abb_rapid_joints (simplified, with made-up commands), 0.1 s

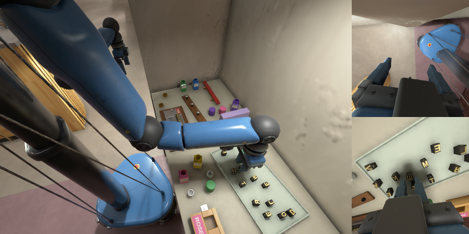R joints 35 8 89 0 -97 -7, 413 -450 54, 0 0 -100, -46 -89 0, 23. L joints 27 -15 130 0 -113 -62, 299 330 143, 1 1 -100, -56 -83 -1, 94. Torso joints 845. Base. Camera 91 -536 629, 34 57 -75, 82 -57 -6
T_ROB_R: MoveAbsJ [35.0,8.1,88.9,-0.3,-97.0,-7.4], v10, fine, tool0;
T_ROB_R: g_MoveTo 22.8;
T_ROB_L: MoveAbsJ [27.4,-15.4,129.6,0.0,-113.5,-61.7], v10, fine, tool0;
T_ROB_L: g_MoveTo 94.0;
Set_torso [845.0];
Set_base [0.0,0.0,0.0];

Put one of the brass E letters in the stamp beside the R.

T_ROB_R: MoveAbsJ [35.0,8.0,88.5,-0.3,-96.5,-7.5], v20, fine, tool0;
